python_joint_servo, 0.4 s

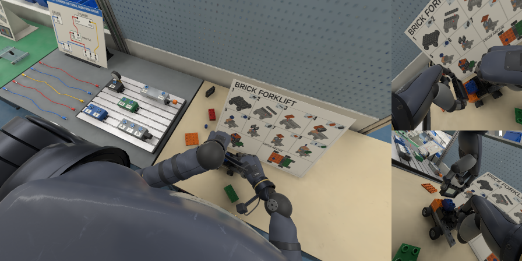R joints -28 13 -17 120 44 -34 -46, 347 -45 862, 33 33 -88, 63 62 47, 0, tips 21 44 80, 18 47 124, 6 44 75, -10 40 66, -22 39 59. L joints -2 10 -49 128 -22 -94 43, 348 31 913, 0 0 -100, -100 1 0, 39, tips 15 -11 124, 15 -85 126, 6 -45 63, -10 -42 56, -22 -42 51. Torso joints 801. Base. Head 25 62. Camera 108 27 1493, 43 20 -88, 42 -91 0
right.servo_j([-0.482, 0.235, -0.297, 2.095, 0.770, -0.587, -0.802])
right.gripper.move(0.000)
right.move_thumb(0.021, 0.044, 0.080)
right.move_index(0.018, 0.047, 0.124)
right.move_middle(0.006, 0.044, 0.075)
right.move_ring(-0.010, 0.040, 0.066)
right.move_little(-0.022, 0.039, 0.059)
left.servo_j([-0.038, 0.174, -0.850, 2.242, -0.388, -1.634, 0.751])
left.gripper.move(0.039)
left.move_thumb(0.015, -0.011, 0.124)
left.move_index(0.015, -0.085, 0.126)
left.move_middle(0.006, -0.045, 0.063)
left.move_ring(-0.010, -0.042, 0.056)
left.move_little(-0.022, -0.042, 0.051)
torso.move(0.801)
base.move(0.000, 0.000, 0.000)
head.move(0.436, 1.083)

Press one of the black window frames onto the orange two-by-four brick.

right.servo_j([-0.467, 0.253, -0.314, 2.046, 0.804, -0.542, -0.828])
right.move_thumb(0.022, 0.044, 0.080)
right.move_index(0.018, 0.048, 0.125)
right.move_little(-0.022, 0.039, 0.060)
left.servo_j([-0.059, 0.189, -0.855, 2.199, -0.400, -1.571, 0.779])
left.gripper.move(0.023)
left.move_thumb(0.015, -0.023, 0.123)
left.move_index(0.016, -0.072, 0.125)
left.move_ring(-0.011, -0.043, 0.056)
head.move(0.434, 1.082)
